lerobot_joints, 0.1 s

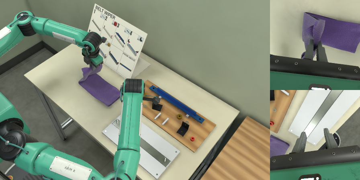R joints 106 74 -95 111 -83 98 -97, 502 -421 166, 0 -1 -100, -70 -71 1, 46. L joints 98 7 -92 80 -86 101 -109, 597 -30 141, 1 21 -98, -3 -98 -21, 8. Torso joints 589. Base. Camera 63 -837 1131, 45 42 -79, 67 -74 -1
{"right_j1.pos": 106.0, "right_j2.pos": 73.6, "right_j3.pos": -95.4, "right_j4.pos": 111.5, "right_j5.pos": -82.7, "right_j6.pos": 97.7, "right_j7.pos": -97.3, "right_grip.pos": 41, "left_j1.pos": 97.7, "left_j2.pos": 6.8, "left_j3.pos": -92.2, "left_j4.pos": 80.4, "left_j5.pos": -86.4, "left_j6.pos": 101.2, "left_j7.pos": -108.5, "left_grip.pos": 8, "t1.pos": 589.1, "forward.pos": 0.0, "left.pos": 0.0, "turn_left.pos": 0.0}

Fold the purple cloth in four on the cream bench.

{"right_j1.pos": 106.0, "right_j2.pos": 73.6, "right_j3.pos": -95.4, "right_j4.pos": 111.5, "right_j5.pos": -82.6, "right_j6.pos": 97.7, "right_j7.pos": -97.2, "right_grip.pos": 41, "left_j1.pos": 96.7, "left_j2.pos": -0.9, "left_j3.pos": -93.5, "left_j4.pos": 73.9, "left_j5.pos": -87.5, "left_j6.pos": 101.2, "left_j7.pos": -108.0, "left_grip.pos": 4, "t1.pos": 589.2, "forward.pos": -0.1, "left.pos": 0.0, "turn_left.pos": 0.0}
